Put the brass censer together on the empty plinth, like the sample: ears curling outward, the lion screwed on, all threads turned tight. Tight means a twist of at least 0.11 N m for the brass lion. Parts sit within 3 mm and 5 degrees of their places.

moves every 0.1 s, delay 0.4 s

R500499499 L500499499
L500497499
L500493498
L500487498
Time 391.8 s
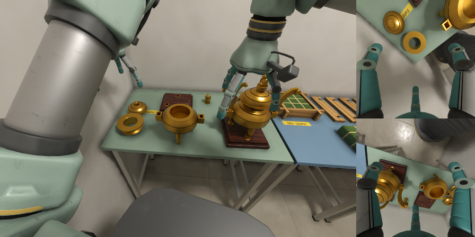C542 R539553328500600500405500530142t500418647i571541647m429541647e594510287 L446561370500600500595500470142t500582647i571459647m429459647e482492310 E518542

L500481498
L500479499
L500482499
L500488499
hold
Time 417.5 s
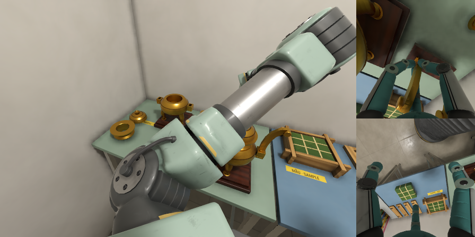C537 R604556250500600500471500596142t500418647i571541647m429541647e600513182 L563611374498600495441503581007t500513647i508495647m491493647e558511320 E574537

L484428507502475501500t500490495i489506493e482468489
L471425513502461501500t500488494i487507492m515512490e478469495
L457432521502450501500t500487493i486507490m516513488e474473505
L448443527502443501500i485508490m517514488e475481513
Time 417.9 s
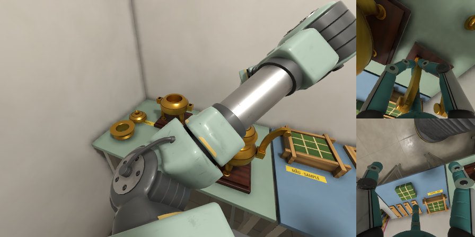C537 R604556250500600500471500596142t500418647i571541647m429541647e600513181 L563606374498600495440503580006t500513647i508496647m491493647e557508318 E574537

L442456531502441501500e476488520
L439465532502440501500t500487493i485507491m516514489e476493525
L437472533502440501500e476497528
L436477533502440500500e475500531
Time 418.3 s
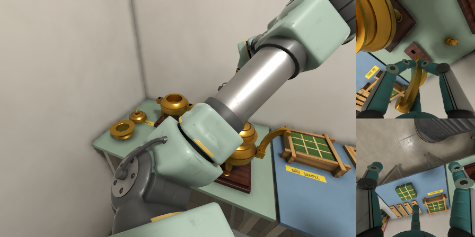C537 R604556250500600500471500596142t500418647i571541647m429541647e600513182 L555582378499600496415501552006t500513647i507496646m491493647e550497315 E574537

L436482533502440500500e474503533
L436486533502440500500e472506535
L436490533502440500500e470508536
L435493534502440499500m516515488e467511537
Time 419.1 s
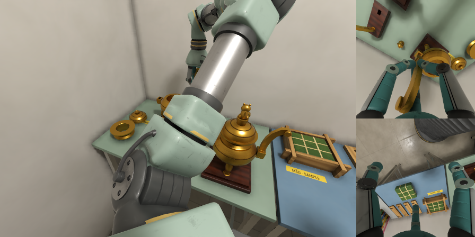C537 R604556250500600500471500596142t500418647i571541647m429541647e601513181 L518565399501600499426500433005t500512646i507496646m491493647e532494333 E574537

L442516530501444498500
L450522525501451498500i486506491m515516488
L465523517501464498500
L479520509501476499500
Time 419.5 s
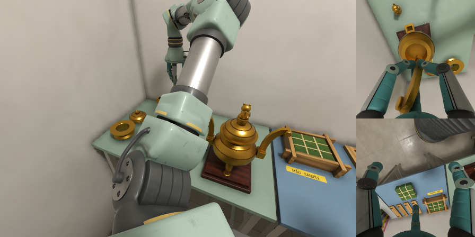C537 R604556250500600500471500596142t500418647i571541647m429541647e601513181 L494565412502600502494502400005t500512646i507496646m491493647e519498346 E574537

L491512503
hold
hold
hold
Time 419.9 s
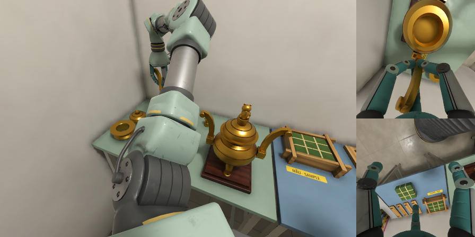C537 R604555250500600500471500596142t500418647i571541647m429541647e601513181 L478571421502600504546502411005t500513646i507496646m491493647e506506356 E574537

L499498499
hold
L499499499501498501500
L499500499502496502500
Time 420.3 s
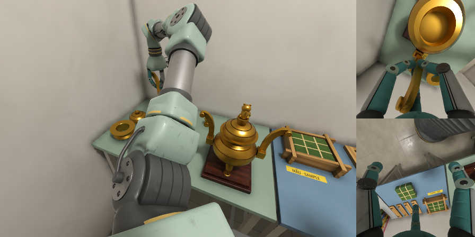C537 R605556250500600500471500596142t500418647i571541647m429541647e601513181 L474576422502600505559502419005t500513647i507496646m490494647e505509358 E574537

L499502499503495503500
L499504499
L499505498i487505492m515517488
L499505498
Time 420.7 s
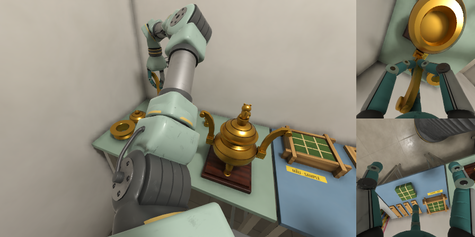C537 R604556250500600500471500596142t500418647i571541647m429541647e601513181 L474576423502600505559502420005t500513647i507496646m490494647e505509358 E574537

L499505498
L499505499
L499505498
L499506498
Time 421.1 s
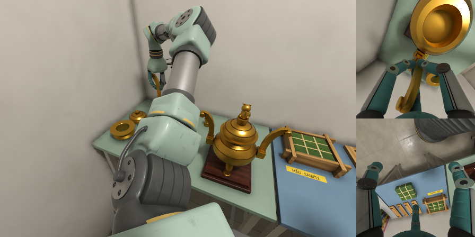C537 R604556250500600500471500596142t500418647i571541647m429541647e601513181 L474578423499600507563506422005t500513647i507496646m490494647e508510357 E574537

L499505498
L498505498
L498505498
L498505498
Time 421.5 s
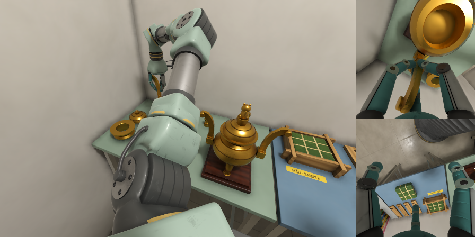C537 R604556250500600500471500596142t500418647i571541647m429541647e601513181 L474580423499600507563506422005t500513646i507496646m490494647e509511358 E574537

L499505498
L499505498
L499504498t499486493i488505493
hold
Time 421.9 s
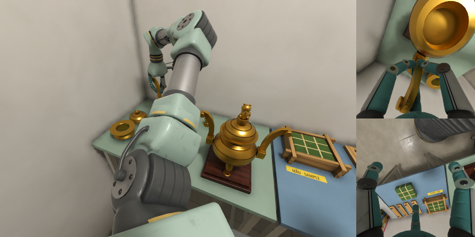C537 R604556250500600500471500596142t500418647i571541647m429541647e601513181 L474582423500600507563506422005t500513646i507496646m490494647e509512358 E574537

hold
hold
hold
Lt500493497i494502497m508508495
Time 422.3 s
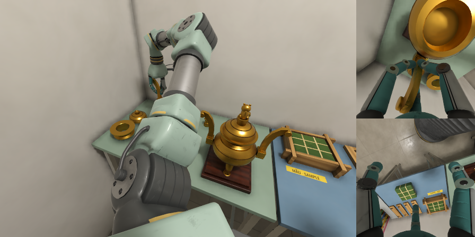C537 R604556250500600500471500596142t500418647i571541647m429541647e601513181 L474584423499600508563506422005t500513646i507496646m490494647e510513359 E574537

Lt500500501i499500500m501500500
L499500499t500502500i501499500m499499500
L498498499t500503500i502499500m498499500
L498495499499495499500t500503499i503498499m496499499e495498500
L499491498498488498500t500507499i510495500m492496499
L499484496496476498500t500512499i514492500m488494499
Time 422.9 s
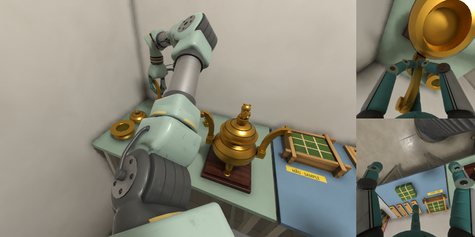C537 R604556250500600500471500596142t500418647i571541647m429541647e601513181 L474584423499600507563506422007t500514647i507496646m490493648e510513359 E574537

L498475495494466498500t500509500m491495500
L498459496494463499500t500504500
L500446496496468499500m498500500
L512442493498483500500
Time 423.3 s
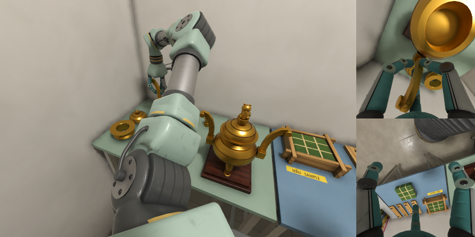C537 R604556250500600500471500596142t500418647i571541647m429541647e601513181 L474583423500600506569504427020t500520646i513492646m485490647e508512359 E574537

L528448488499499500500e507476483
L550469483500513500500e531480479
L566490479500520500500e548487476
L576508477500524500500e560495474
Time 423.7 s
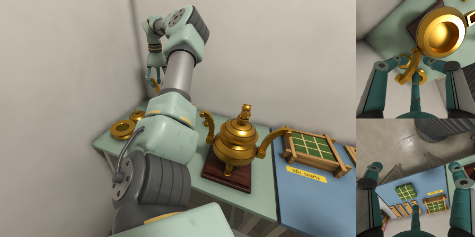C537 R604556250500600500471500596142t500418647i571541647m429541647e601513181 L474573422500600500589500455036t500526646i522487646m478487647e504510358 E574537

L579515476500525500500
L579518476500526500500
L578520475500525500500
L578521475500525500500
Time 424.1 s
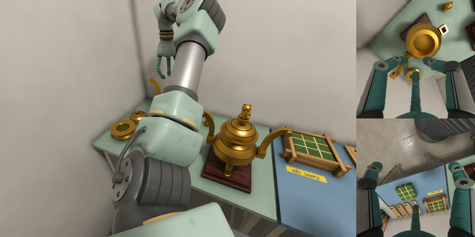C537 R605555250500600500471500596142t500418647i571541647m429541647e601513181 L490560417500600500585500447037t500526646i523487646m477487647e511502352 E574537

L577522475499525499500e544513473
L577523476499525499500e539514475
L577523476499525499500e535516476
L577524476500525500500e535519477
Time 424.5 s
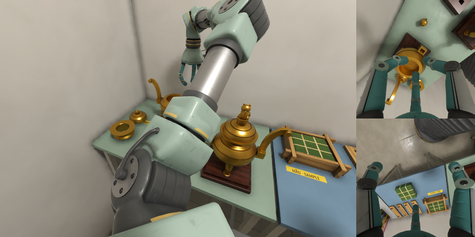C537 R604556250500600500471500596142t500418647i571541647m429541647e601513181 L517567409499600500566500425037t500526646i523487646m477487647e531503342 E574537

L576525476500525500500
L570525478500523499500
L561524481500520499500
L544520486500515499500
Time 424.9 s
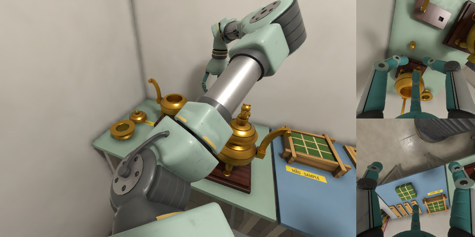C537 R604556250500600500471500596142t500418647i571541647m429541647e600513181 L543575402500600499542499409037t500526646i523487646m477487647e545507333 E574537

L528515490500510499500
L514508494
hold
hold
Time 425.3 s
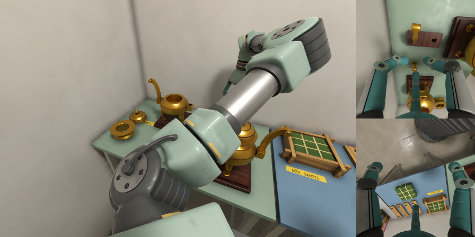C537 R604556250500600500471500596142t500418647i571541647m429541647e600513181 L563583396499600499519499402037t500526646i523487646m477487647e555514327 E574537

hold
L499506499501500500500
L499515499
L499527498
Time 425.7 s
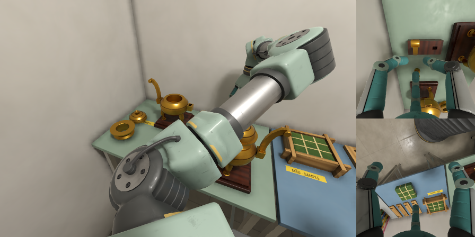C537 R604556250500600500471500596142t500418647i571541647m429541647e600513181 L571587394500600499511499401037t500526646i523487646m477487647e558518325 E574537

L499536498500502500500e508523503
L499541497499514500500e507525506
L498542496498527501500e505525508
L498535496497536501500
L498526496497536500500
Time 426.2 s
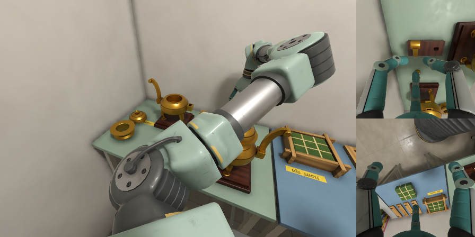C537 R604556250500600500471500596142t500418647i571541647m429541647e600513182 L571592394500600500511500401037t500526646i523487646m477487647e560520325 E574537

L498516497497529500500
L498509497498520500500
L498504497499511500500
hold
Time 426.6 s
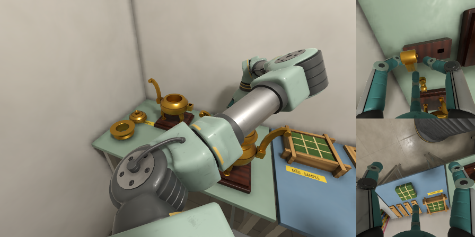C537 R604556250500600500471500596142t500418647i571541647m429541647e600513181 L571606393499600498487498401037t500526646i523487646m477487647e561527327 E574537

hold
hold
hold
hold
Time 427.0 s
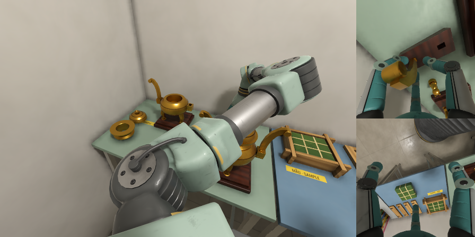C537 R604556250500600500471500596142t500418647i571541647m429541647e600513181 L571610393498600495460495408037t500526646i523487646m477487647e562531328 E574537

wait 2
Lt500498500i498501500m503501500
Lt500496500i497502500m505502500
Li497502500
Lt500496500i497502500m504503500
Lt500496500i496502500m504503500
Lt500496500m504503500
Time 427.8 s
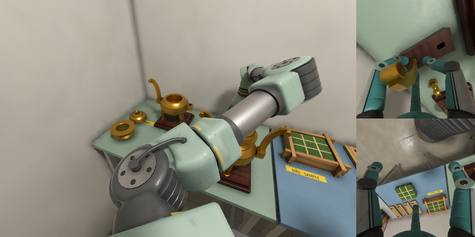C537 R604556250500600500471500596142t500418647i571541647m429541647e600513181 L571611392498600495460495409034t500525646i522487646m478488647e562531328 E574537

Lt500496501i496502501m505503500
Lt500496501i496502501m505503500
Lt500495500i496502500m505503500
Lt500494500i495503500m505503500
